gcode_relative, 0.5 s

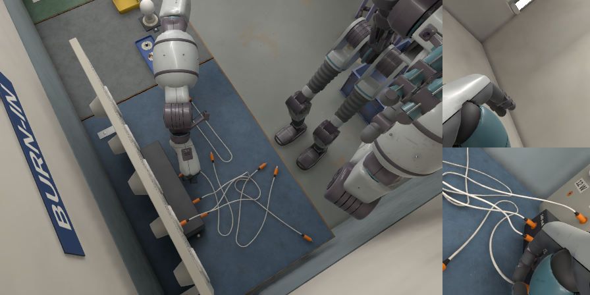R 776 -55 837, 19 -7 -98, 35 94 0, 0, tips 23 49 133, 28 67 137, 9 56 78. L 640 270 1646, 96 -6 -27, -26 2 -96, 119, tips 21 14 152, 30 -130 154, 6 -130 154. Base. Camera 912 285 2021, -23 -27 -94, -79 62 2

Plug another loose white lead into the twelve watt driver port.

T1 G91 G1 X9.5 Y-0.8 Z-0.2
T1 M100 (thumb) 3.0 10.9 -10.1
T1 M100 (index) 3.1 -10.2 -10.1
T1 M100 (middle) 0.0 0.0 -1.2
